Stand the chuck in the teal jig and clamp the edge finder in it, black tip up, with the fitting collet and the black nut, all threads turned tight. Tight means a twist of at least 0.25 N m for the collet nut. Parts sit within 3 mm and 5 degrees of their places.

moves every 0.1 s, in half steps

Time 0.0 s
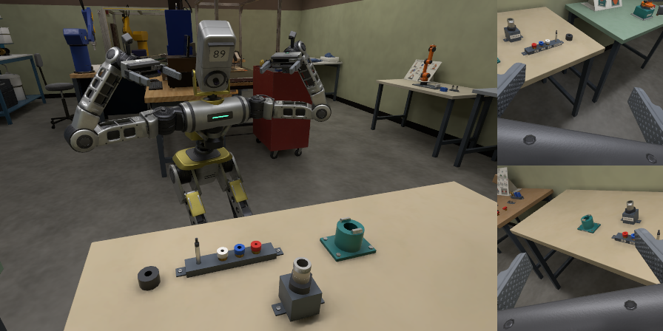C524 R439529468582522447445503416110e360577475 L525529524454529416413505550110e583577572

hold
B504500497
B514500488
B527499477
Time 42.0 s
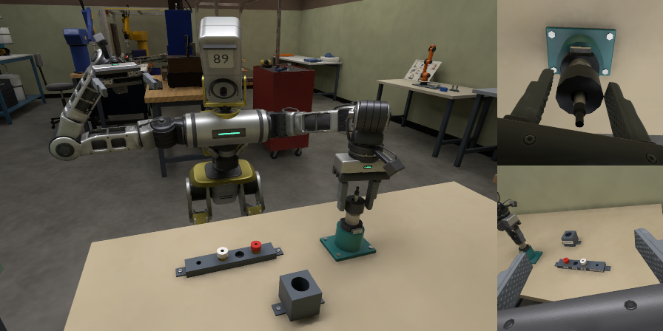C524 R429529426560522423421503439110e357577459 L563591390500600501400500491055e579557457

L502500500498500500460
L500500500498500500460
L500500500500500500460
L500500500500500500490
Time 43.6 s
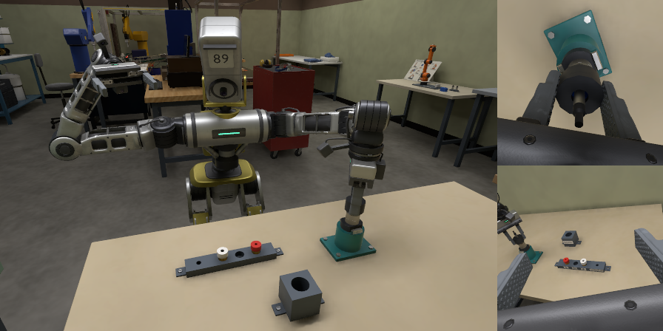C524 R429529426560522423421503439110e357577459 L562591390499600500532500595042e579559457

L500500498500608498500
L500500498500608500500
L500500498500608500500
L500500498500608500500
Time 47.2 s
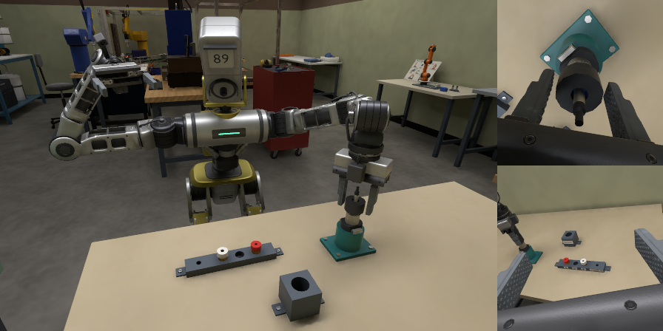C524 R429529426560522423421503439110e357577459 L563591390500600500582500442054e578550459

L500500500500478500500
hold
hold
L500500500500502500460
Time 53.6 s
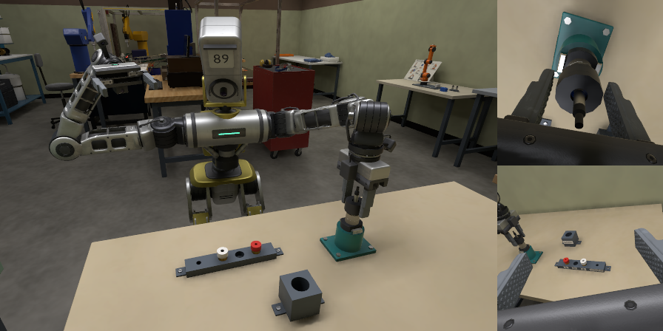C524 R429529426560522423421503439110e357577459 L563591390500600500542500409054e579551459

L500500500500392500500
L500500500500398500500
L500500500500438500500
L500500500500478500500
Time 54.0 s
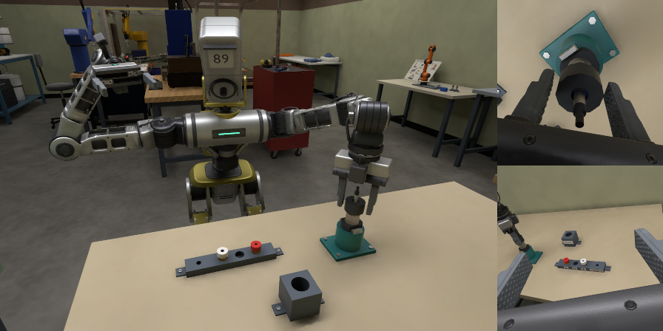C524 R429529426560522423421503439110e357577459 L563591390500600500585500447054e578550459

hold
hold
L500500500500502500460
L500500500500502500460
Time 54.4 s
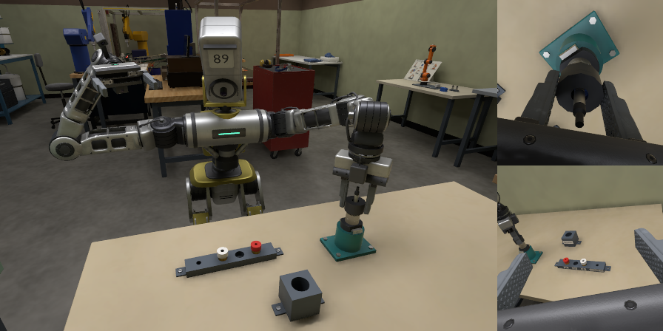C524 R429529426560522423421503439110e357577459 L563591390500600500585500448043e578550459

L500500500500500500460
L500500500500500500490
L500500500500508500490
L500500500500546500490
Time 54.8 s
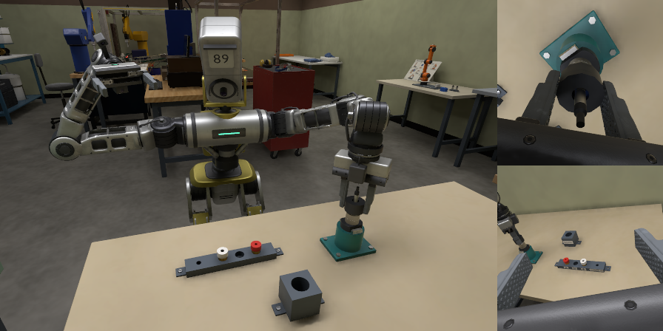C524 R429529426560522423421503439110e357577459 L563591390500600500581500442043e578550459

L502500500500586500500
L502500500500604500500
L502500500500608500500e500500498
L502500498500610500500
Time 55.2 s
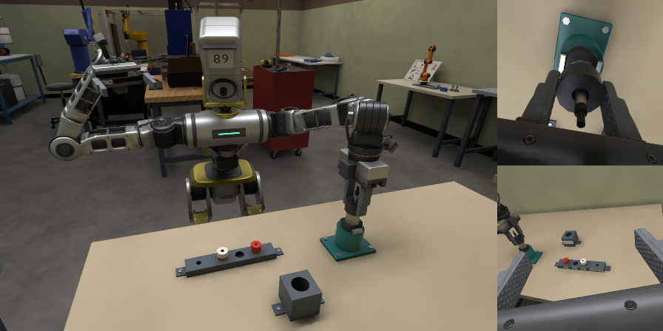C524 R429529426560522423421503439110e357577459 L562591390500600500516500401043e579551459

L502502498500608500500
L502502498500608500500
L502502498500608500500
L502502498500608498500
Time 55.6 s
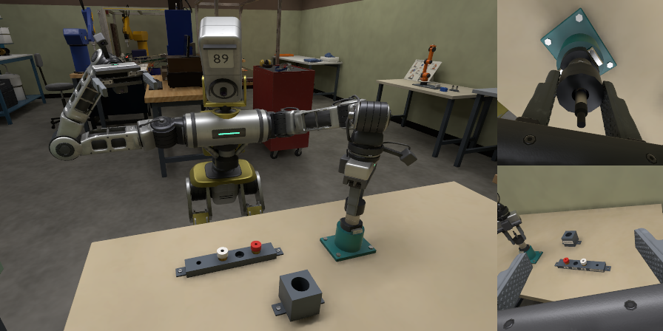C524 R429529426560522423421503439110e357577459 L562591390500600500439500421043e579553458

L502502498500610498500
L500502498500610500500
L500502498500608500500
L500502498500608500500
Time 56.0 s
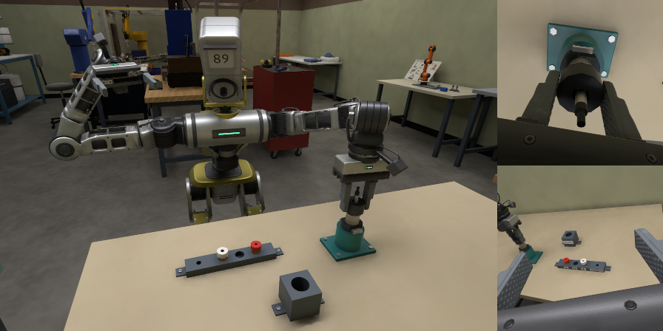C524 R429529426560522423421503439110e357577459 L563591390500600500400500492043e579554458

L500502498500608500500
L500502498500610500500
L500502498500610500500
L500502498498608500500
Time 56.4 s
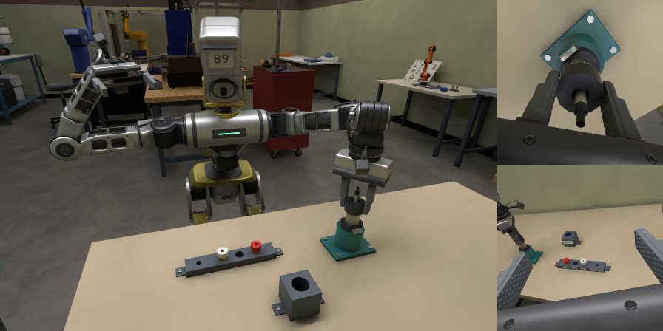C524 R429529426560522423421503439110e357577459 L563591390499600500426499568043e579555458

L500502498498608498500e500498500
L498502498500610498500
L498500498500610500500
L498500498500608500500
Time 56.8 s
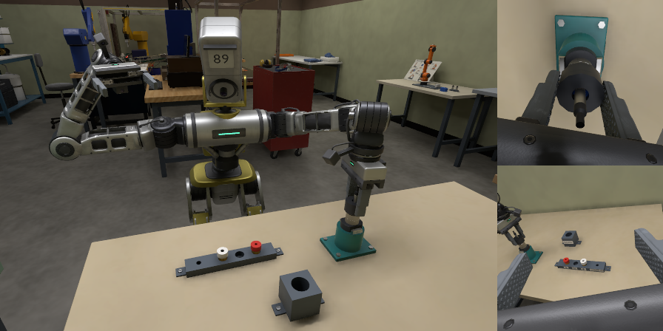C524 R429529426560522423421503439110e357577459 L563591390500600500500500600043e579556458

L498500498500608500500
L498500498500610500500
L498500500500610500500
L498500500500608500500
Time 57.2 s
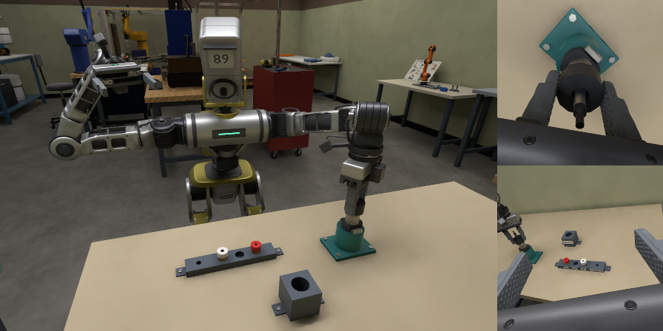C524 R429529426560522423421503439110e357577459 L563592390500600500566500575043e579557457

L498500500500608500500
L498500500500610500500
L500500500500602500500
L500500500500564500500
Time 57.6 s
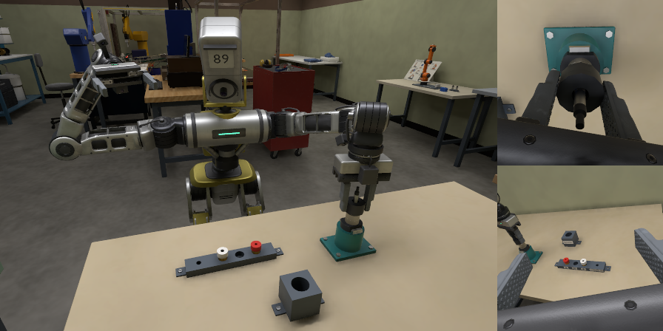C524 R429529426560522423421503439110e357577459 L563592390500600500600500499043e580558457

L500500500500514500511
L500500500500458500500
L500500500500414500500e498490500
L500500500500396500500
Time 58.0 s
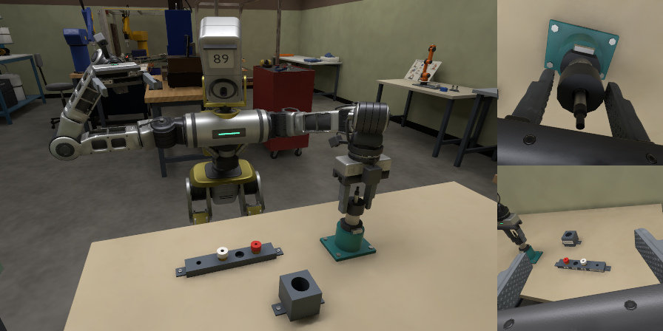C524 R429529426560522423421503439110e357577459 L563592390500600500593500537054e580557457

L500500500500392500500
L500502500500392500500
L500500500500392500500
L500500500500392500500
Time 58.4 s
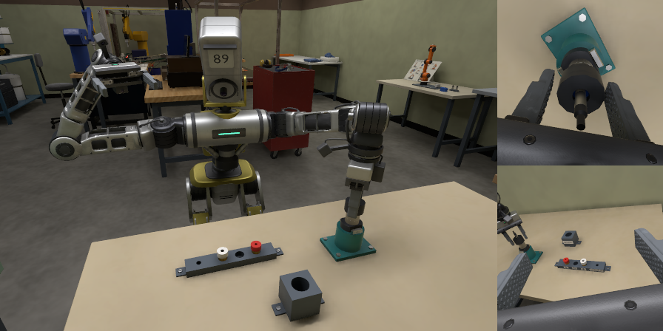C524 R429529426560522423421503439110e357577459 L563592390500600500536500593054e579556457

L500500500500394500500
L500500500498394500500
L500498500498392500500
L500500500500392500500
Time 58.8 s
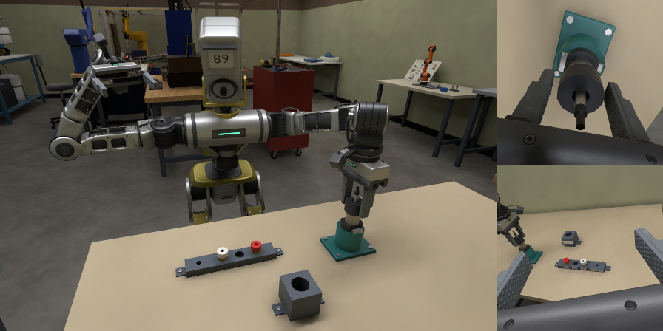C524 R429529426560522423421503439110e357577459 L563592390500600500456500590054e579556457

L500500500500392500500e498490502
L500500500500392500500
L500500500500394500500
L500500500500394500500
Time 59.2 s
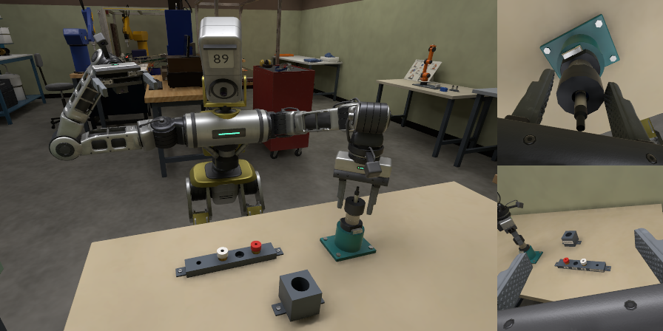C524 R429529426560522423421503439110e357577459 L563592390500600501405500530054e579555458

L500500500498392500500
L500500500498392500500
L500500500500392500500
L500500500500392500500
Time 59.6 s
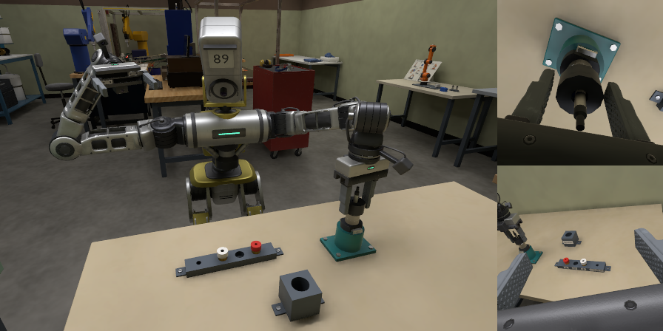C524 R429529426560522423421503439110e357577459 L563592390500600500413500451054e579554458

L500500500500394500500
L500500500500394500500
L500500500500392500500e497488503
L500500500500392500500
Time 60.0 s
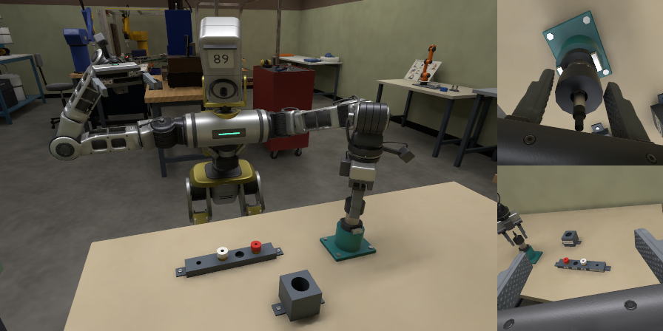C524 R429529426560522423421503439110e357577459 L563592390500600500476500403054e579552459

L500500500500392500500
L500500500500392500500
L500500500500394500500
L500500500500394500500
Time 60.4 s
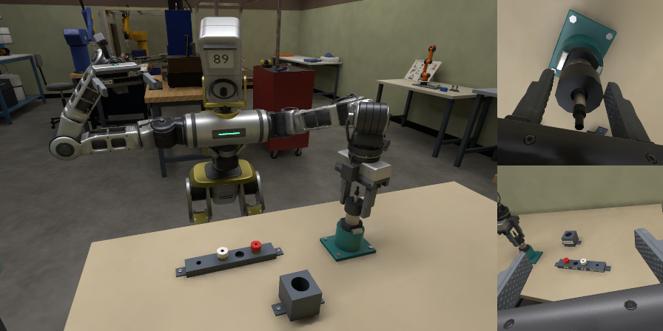C524 R429529426560522423421503439110e357577459 L563592390500600500554500416054e578551459

L500500500500400500500
L500498500500438500500
L500500500500478500500
hold
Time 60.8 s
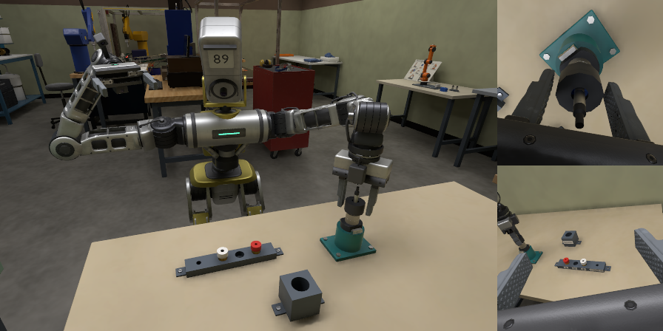C524 R429529426560522423421503439110e357577459 L563592390500600500582500443054e578550459

hold
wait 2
L500500500500500500460
L500500500500500500460
L502500500500500500460
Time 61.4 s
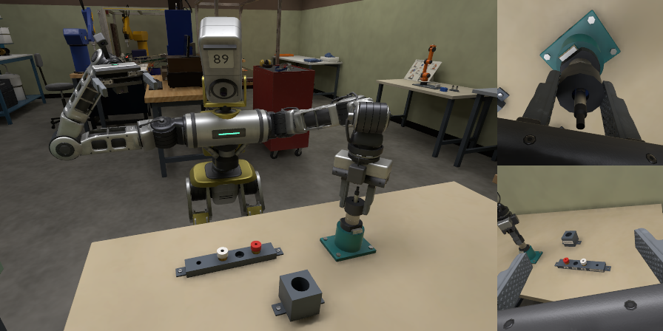C524 R429529426560522423421503439110e357577459 L562592390500600500582500443042e578550459

L502500500500500500490
L502500500500524500490
L502500500500568500490
L502500500500598500500
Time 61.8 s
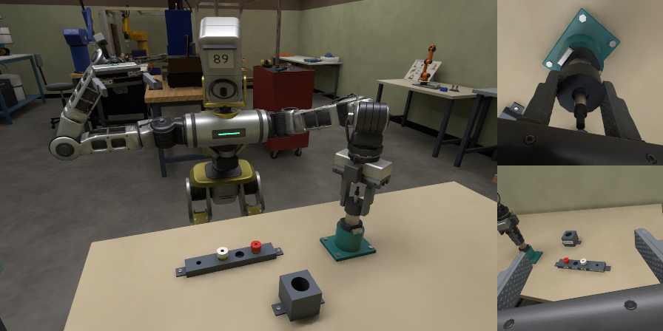C524 R429529426560522423421503439110e357577459 L562592390500600500558500419042e579551459

L502500500500606500500
L502500498500608500500
L502500498500608500500
L502500498500608500500
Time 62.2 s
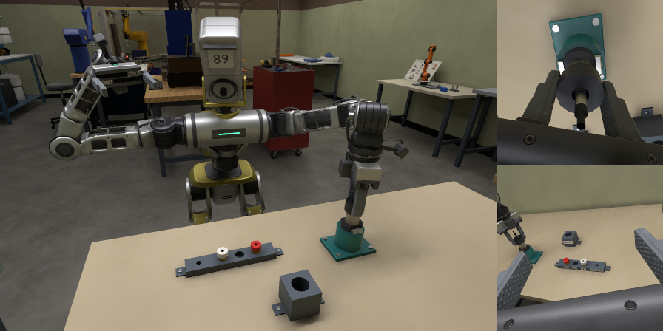C524 R429529426560522423421503439110e357577459 L562592390500600500481500402042e579553459

L502500498500608500500
L502500498500606500500e500498502
L502500498498608500500
L500500498498608500500
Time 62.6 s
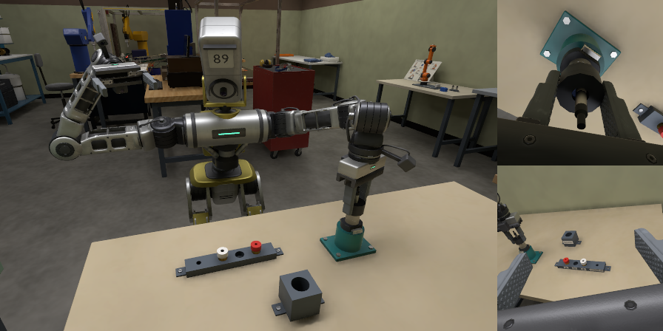C524 R429529426560522423421503439110e357577459 L563592390499600500415500447042e579553458

L500500498498608498500
L500500498500608500500
L500500498500608500500
L500500498500608500500
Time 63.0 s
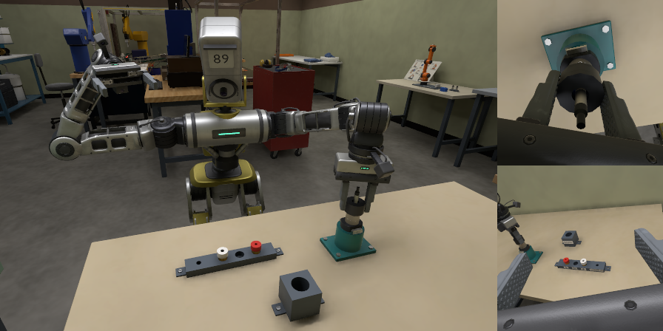C524 R429529426560522423421503439110e357577459 L563592390500600500403500525042e579554458

L500500498500608500500
L500500498500608500500
L500500498498608498500
L498500498498608498500
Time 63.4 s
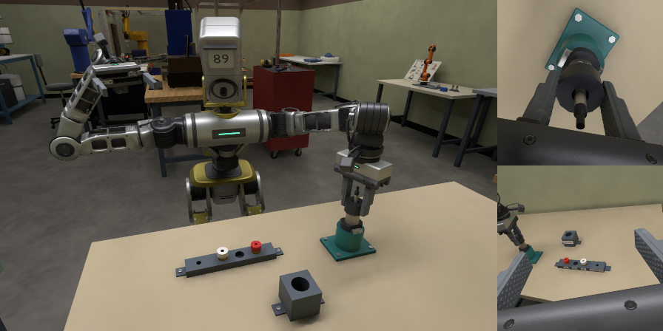C524 R429529426560522423421503439110e357577459 L563592390500600500453500588042e580556458

L498500498500608500500
L498500498500608500500
L498500498500608500500
L498500498500608500500
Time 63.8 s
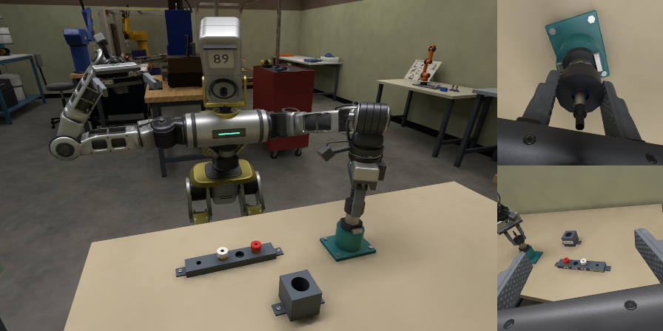C524 R429529426560522423421503439110e357577459 L563592390500600500532500595042e579557457

L498500500500608500500
L498500500500608500500e501496504
L498500500500608500500
L498500500500608500500
